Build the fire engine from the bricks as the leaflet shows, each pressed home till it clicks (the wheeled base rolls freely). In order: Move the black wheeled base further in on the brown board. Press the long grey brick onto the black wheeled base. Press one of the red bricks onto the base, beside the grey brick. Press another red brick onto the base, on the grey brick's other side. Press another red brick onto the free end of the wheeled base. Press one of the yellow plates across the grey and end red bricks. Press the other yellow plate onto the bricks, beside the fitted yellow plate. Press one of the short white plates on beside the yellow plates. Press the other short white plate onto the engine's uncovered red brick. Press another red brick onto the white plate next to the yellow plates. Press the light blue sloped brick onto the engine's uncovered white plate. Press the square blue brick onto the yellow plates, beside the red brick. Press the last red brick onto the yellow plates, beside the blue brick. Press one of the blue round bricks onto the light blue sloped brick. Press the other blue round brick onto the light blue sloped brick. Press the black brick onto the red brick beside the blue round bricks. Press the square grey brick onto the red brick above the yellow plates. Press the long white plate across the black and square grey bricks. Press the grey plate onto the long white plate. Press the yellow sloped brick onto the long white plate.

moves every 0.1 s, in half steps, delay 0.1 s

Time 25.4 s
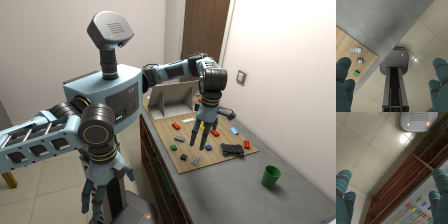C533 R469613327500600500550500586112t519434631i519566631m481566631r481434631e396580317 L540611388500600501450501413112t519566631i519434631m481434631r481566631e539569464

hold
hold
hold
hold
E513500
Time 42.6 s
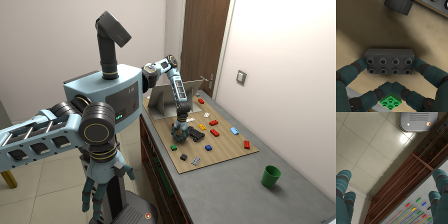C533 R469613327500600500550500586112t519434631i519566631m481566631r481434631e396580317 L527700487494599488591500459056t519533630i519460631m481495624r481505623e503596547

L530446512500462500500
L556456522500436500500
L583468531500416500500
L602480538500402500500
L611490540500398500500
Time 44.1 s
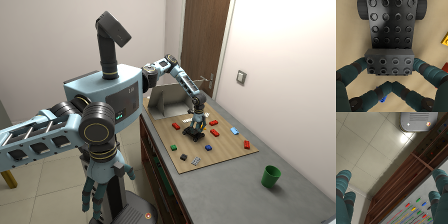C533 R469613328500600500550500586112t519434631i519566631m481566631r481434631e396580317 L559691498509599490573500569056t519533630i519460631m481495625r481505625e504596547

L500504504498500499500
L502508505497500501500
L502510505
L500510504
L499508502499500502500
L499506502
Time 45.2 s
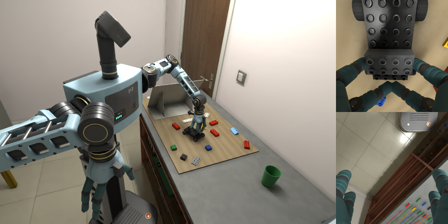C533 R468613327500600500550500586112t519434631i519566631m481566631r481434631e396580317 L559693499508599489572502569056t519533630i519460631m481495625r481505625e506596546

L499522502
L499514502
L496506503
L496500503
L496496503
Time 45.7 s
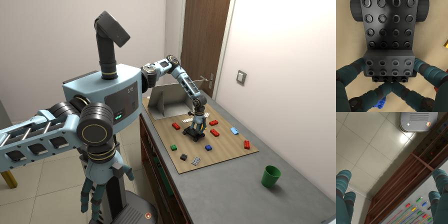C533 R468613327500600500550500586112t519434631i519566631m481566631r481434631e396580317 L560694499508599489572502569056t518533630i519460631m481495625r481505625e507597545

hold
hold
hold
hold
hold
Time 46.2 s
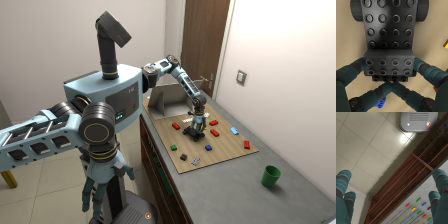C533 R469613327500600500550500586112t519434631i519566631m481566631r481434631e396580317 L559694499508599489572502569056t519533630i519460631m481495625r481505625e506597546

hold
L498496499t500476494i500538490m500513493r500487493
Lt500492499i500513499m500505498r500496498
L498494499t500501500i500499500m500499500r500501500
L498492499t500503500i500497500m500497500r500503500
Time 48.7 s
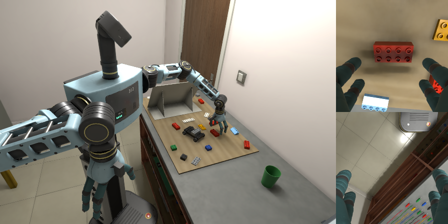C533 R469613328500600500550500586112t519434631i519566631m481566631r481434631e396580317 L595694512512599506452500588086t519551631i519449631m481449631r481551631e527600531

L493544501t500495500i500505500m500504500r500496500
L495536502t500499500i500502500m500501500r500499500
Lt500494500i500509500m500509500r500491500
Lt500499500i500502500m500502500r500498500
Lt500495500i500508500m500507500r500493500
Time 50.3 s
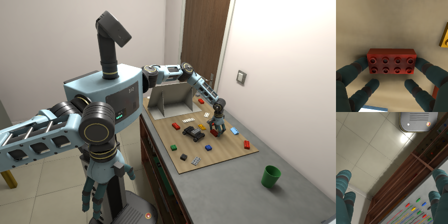C533 R469613328500600500550500586112t519434631i519566631m481566631r481434631e396580317 L595701513512599506452500588062t519539631i519460631m481474632r481526632e529602529

Lt500473493i500540488m500531484r500469484
Lt500471492i500544485m500532483r500468483
Lt500468491i500548482m500524486r500476486
Li500548481m500517491r500483491
hold
Li500547482
hold
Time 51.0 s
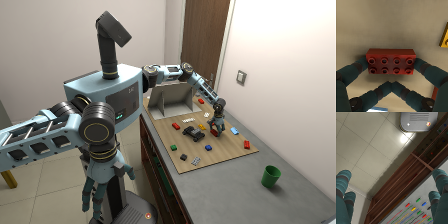C533 R469613328500600500550500586112t519434631i519566631m481566631r481434631e396580317 L595701513512599506452500588056t519535630i519462631m481495624r481505624e529602529

hold
L498496499
L498488499
L498474499
L497458501
L489448495501512498500
L474446485501530498500
L453452468500556500500
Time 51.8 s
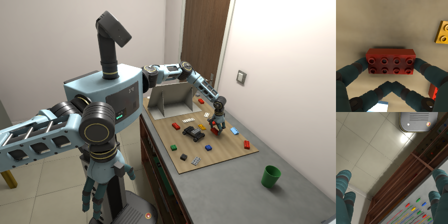C533 R469613328500600500550500586112t519434631i519566631m481566631r481434631e396580317 L595697513512599507453500588056t519535630i519462631m481495625r481505625e527601531

L427462454500582500500
L409470440500600500500
L397476433500610500500
L398482431500616500500
L404486436499618502500e457498526
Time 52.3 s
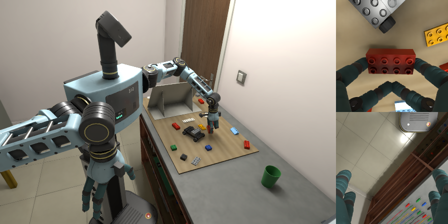C533 R469613328500600500550500586112t519434631i519566631m481566631r481434631e396580317 L584689505515599501495500600056t519535630i519462631m481495625r481505625e517598540

L418488445499610502500e466500519
L433490454499594502500e472504511
L451492468500570500500
L469496481
hold
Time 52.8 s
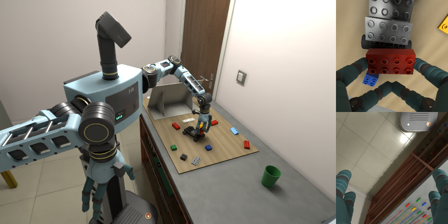C533 R469613328500600500550500586112t519434631i519566631m481566631r481434631e396580317 L567687493511599491566499575056t519535630i519462631m481495625r481505625e510597544

L492500498499506502500
hold
hold
hold
L499510502499500502500
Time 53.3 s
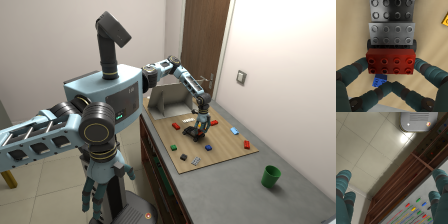C533 R469613328500600500550500586112t519434631i519566631m481566631r481434631e396580317 L565687492510599490572500569056t519535630i519462631m481495625r481505625e509597544

L501520503498500504500
L500528504
L498528504
L496522503
L496516503
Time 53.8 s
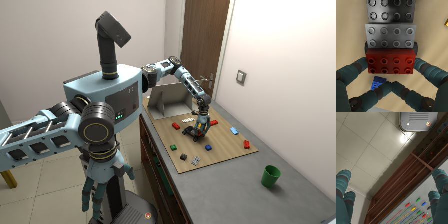C533 R469613328500600500550500586112t519434631i519566631m481566631r481434631e396580317 L565690493508599489572502569056t519535630i519462631m481495625r481505625e511598543

L497510501
L497508501
L498510499
L500516500
L500522500
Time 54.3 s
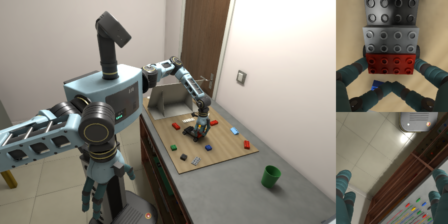C533 R469613328500600500550500586112t519434631i519566631m481566631r481434631e396580317 L565693493508599489572502569056t519535630i519462631m481495625r481505625e512598543

L500528500
L499526502
hold
L498516504
L498508504
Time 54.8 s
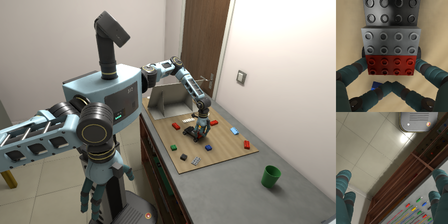C533 R468613327500600500550500586112t519434631i519566631m481566631r481434631e396580317 L565694492508599490572501569056t518535630i519462631m481495625r481505625e514598542

L498502504
L496498503
L497498501
L497498501
hold
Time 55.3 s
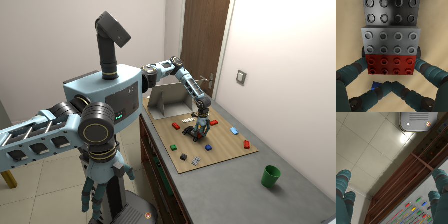C533 R469613327500600500550500586112t519434631i519566631m481566631r481434631e396580317 L565694493508599490572502569056t518535630i519462631m481495625r481505625e513598542

hold
hold
hold
hold
L497498501t500476494i500537489m500513492r500487492
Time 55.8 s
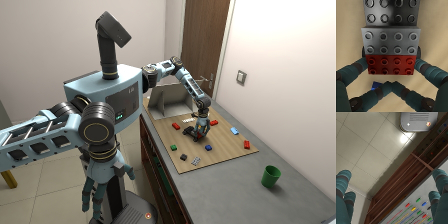C533 R469613328500600500550500586112t519434631i519566631m481566631r481434631e396580317 L565694493508599489572502569056t518535630i519462631m481495625r481505625e513598542

L497496501t500492499i500513499m500505498r500495498
L497494501t500501500i500499500m500499500r500501500
L498490499t500503500i500497500m500497500r500503500
L498480499t500505500i500496500m500495500r500505500
L501468503t500517500i500484499m500469505r500531505
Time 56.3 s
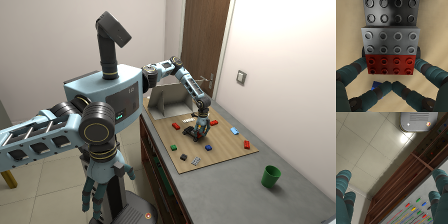C533 R469613328500600500550500586112t519434631i519566631m481566631r481434631e396580317 L565693493508599489572502569061t518537630i519459631m481493625r481507625e512598542

L512452517501502498500t500521500i500480499m500461506r500539506
L526444539502504496500t500512501i500487500m500464505r500536505
L550452571502508496500t500501500i500498500m500477501r500523501
L572466599501512498500i500506500
L588480620501514498500
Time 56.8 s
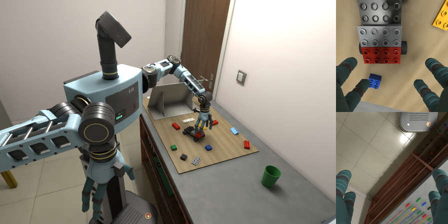C533 R469613327500600500550500586112t519434631i519566631m481566631r481434631e396580317 L568685497509599490573500568095t518554631i519443631m481455632r481545632e508597545

L597492631500516500500m500497500r500503500
L601498635501516498500
L599506635501516498500
L589524623501514498500
L576544605503514499500e585520434
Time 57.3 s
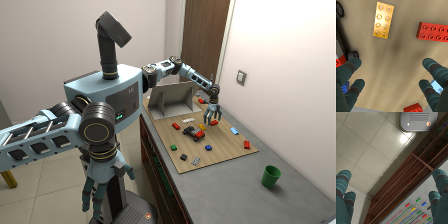C533 R469613328500600500550500586112t519434631i519566631m481566631r481434631e396580317 L585683519508599488579501561086t518551631i519449631m481449631r481551631e514597542

L553558574504512497500e576526435
L536558546504510495500
L517542524
L506524510504504497500
L500510504
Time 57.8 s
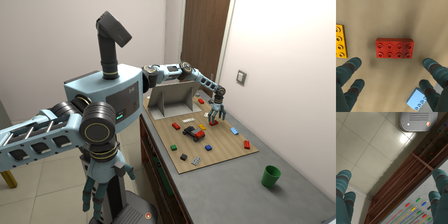C533 R469613328500600500550500586112t519434631i519566631m481566631r481434631e396580317 L597693536507599487585501553086t518551631i519449631m481449631r481551631e527602531

hold
hold
hold
L497518501t500494500i500506500m500504500r500496500
L495536502
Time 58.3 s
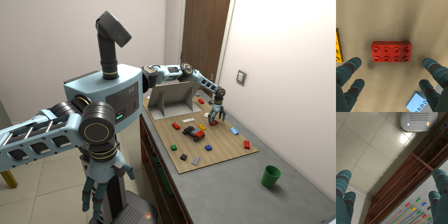C533 R469613328500600500550500586112t519434631i519566631m481566631r481434631e396580317 L598695537507599488585500553086t518551631i519449631m481449631r481551631e528603529

L495542502m500504500r500496500
L497536501i500502500m500501500r500499500
L497522501t500495500i500507500m500507500r500493500
Lt500499500i500501500m500503500r500497500
Lm500502500r500498500
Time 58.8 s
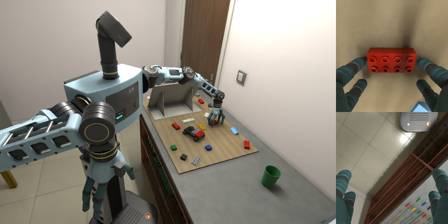C533 R469613328500600500550500586112t519434631i519566631m481566631r481434631e396580317 L598701537507599488585500553071t518543631i519456631m481455631r481545631e530607526

Lt500502500
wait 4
L496496498
hold
hold
hold
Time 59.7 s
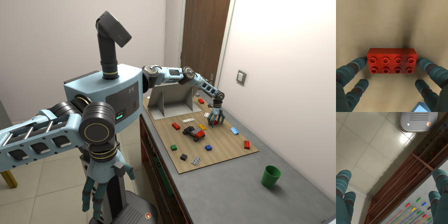C533 R469613328500600500550500586112t519434631i519566631m481566631r481434631e396580317 L597701537507599488585500553073t518545631i519456631m481456631r481544631e530607526

hold
Lt500488500i500512500m500511500r500489500
Lt500487500i500513500
Lt500488500i500512500m500511500r500489500
Lt500501500i500499500m500512500r500488500
Lm500512500r500488500
Lm500512500r500488500
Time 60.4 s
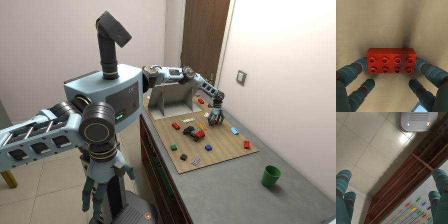C533 R469613328500600500550500586112t519434631i519566631m481566631r481434631e396580317 L597701537507599488585500553059t518537631i519461631m481466631r481534631e530607526

Lt500494499i500508499m500506498r500494498
L498496499t500482497i500526496m500519493r500481493
L498490499t500472493i500540488m500531484r500469484
L497480501t500471492i500544485m500532483r500468483
L496464500t500468490i500548482m500524486r500476486
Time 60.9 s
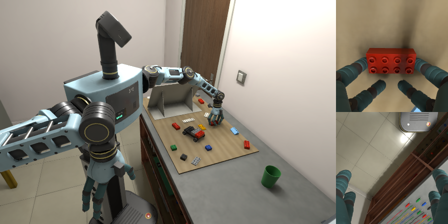C533 R469613328500600500550500586112t519434631i519566631m481566631r481434631e396580317 L597701537507599488585500553057t518535630i519462631m481489626r481511626e530607526

L496452500498504499500m500517491r500483491
L495444497498520499500t500469491
L489444495500542500500
L477444489500572500500
L462448482500594500500
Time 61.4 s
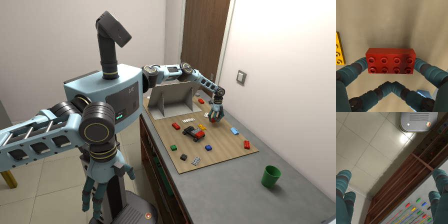C533 R469613328500600500550500586112t519434631i519566631m481566631r481434631e396580317 L597693537507599487589500545056t518534630i519462631m481495625r481505625e527602531

L445456471500610500500
L429466463500616500500
L418476458500618500500
L413486456500618500500
L409492454500618500500
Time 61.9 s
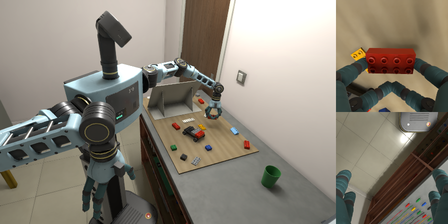C533 R469613328500600500550500586112t519434631i519566631m481566631r481434631e396580317 L588686532498599487599500485056t518534630i519462631m481495625r481505625e519598538

L408496451499618502500e451496528
L408498451499620502500e450498525
L408498451499620502500e456502523
L407500453499620502500e456498521
L409500454499618502500e460496518
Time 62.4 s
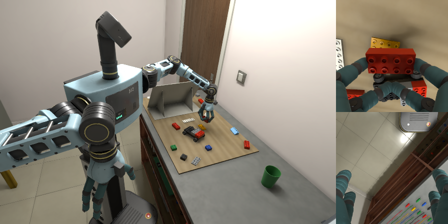C533 R469613328500600500550500586112t519434631i519566631m481566631r481434631e396580317 L569684523489599493551500414056t518534630i519462631m481495625r481505625e509597544

L414502456499618502500e467498513
L422502460499618502500e472496511
L431504464499618502500e478496509
L440506469499616502500e481496507
L450508474500602500500
